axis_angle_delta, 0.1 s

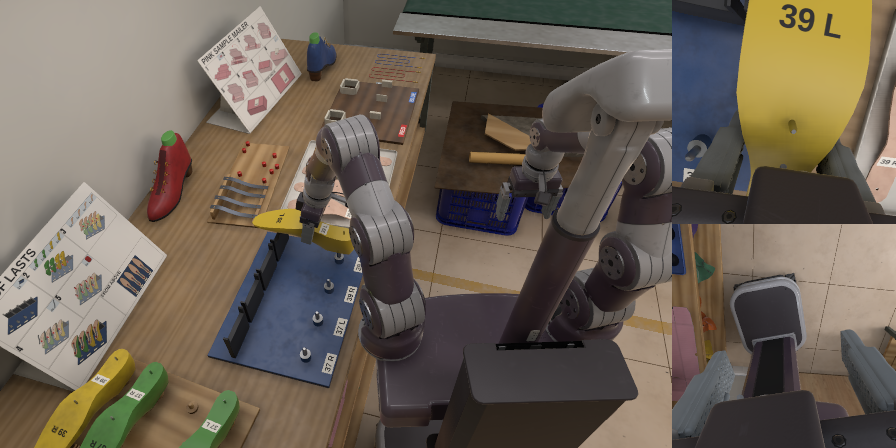R 323 -135 1110, 0 0 -100, 0 -100 0, 94. L 413 367 973, 5 20 -98, 96 -28 -1, 59. Base. Camera -433 267 1946, 66 3 -75, -1 -100 -4

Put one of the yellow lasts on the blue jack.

right position: 0.0 0.0 0.0; rotation: 0.55 -0.84 0.00 0.1
left position: -0.1 -0.1 -0.9; rotation: 0.39 -0.51 -0.77 0.7; gripper: 4.9
base: 0.0 0.0 0.0
